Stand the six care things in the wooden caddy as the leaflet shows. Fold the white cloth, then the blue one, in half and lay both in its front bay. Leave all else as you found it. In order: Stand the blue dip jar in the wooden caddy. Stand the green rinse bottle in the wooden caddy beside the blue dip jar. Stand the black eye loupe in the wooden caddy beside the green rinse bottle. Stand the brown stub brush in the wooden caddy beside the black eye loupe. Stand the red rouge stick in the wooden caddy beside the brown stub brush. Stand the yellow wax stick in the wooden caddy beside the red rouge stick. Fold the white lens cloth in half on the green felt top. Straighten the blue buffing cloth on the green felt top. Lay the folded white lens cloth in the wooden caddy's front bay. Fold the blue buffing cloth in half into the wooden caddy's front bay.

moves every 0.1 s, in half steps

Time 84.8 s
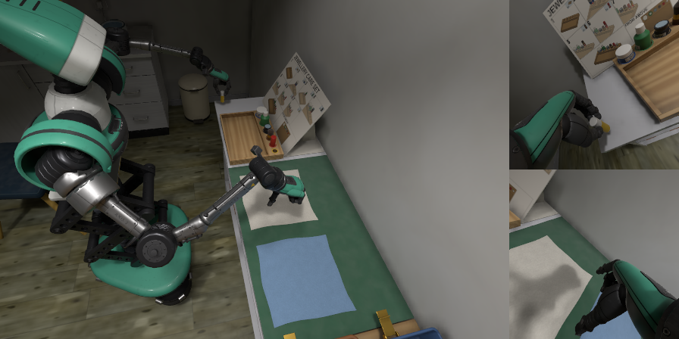C550 R534683371500600500595500531072t515488623i515605624m506544575r490540566l478539560e444667323 L471696540500600500404500471011t516467624i524441626m506441625r490460560l479460554e363635535

L547448431500502500500
L557466417t501484494i498508497r500499497l500499498
L562476409500502500500t501483494m500508496l500499498
L565478406500504500500
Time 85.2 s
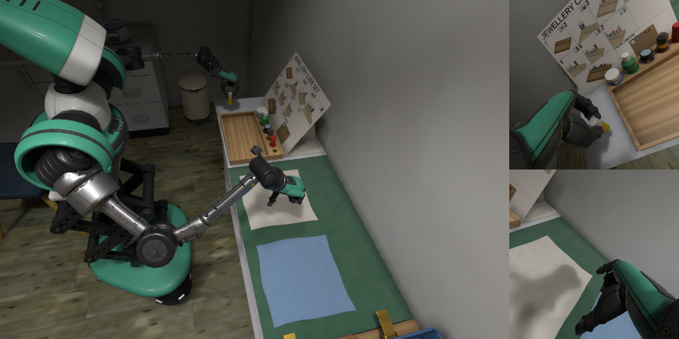C550 R534683371500600500595500531072t515488623i515605624m506544575r490540566l478539560e444667323 L482689524500600499404500472011t516466624i523440625m506441625r490459557l478459552e374651532

L564478408i499509497r499499499l500499499
L562480407501502498500l500499499
L561480408501502498500t501482494m500509496r500498499
L561480408
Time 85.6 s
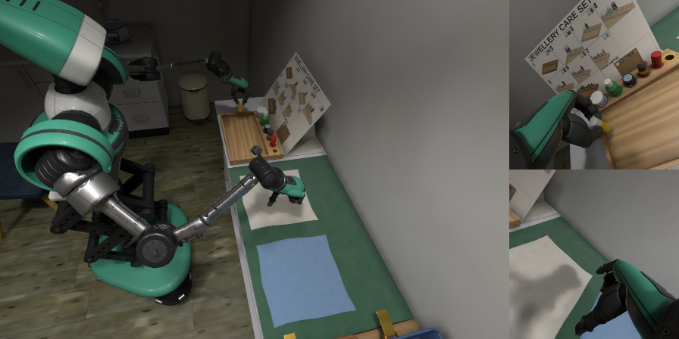C550 R534683371500600500595500531072t515488623i515605624m506544575r490540566l478539560e444667323 L495685505500600500404500474010t516466624i524441625m506441625r490458556l478458551e391660524

L562480409500504500500
L562482409t501481494i498509497
L562482409t501481493i498510497r499499500
L561480408500502497500
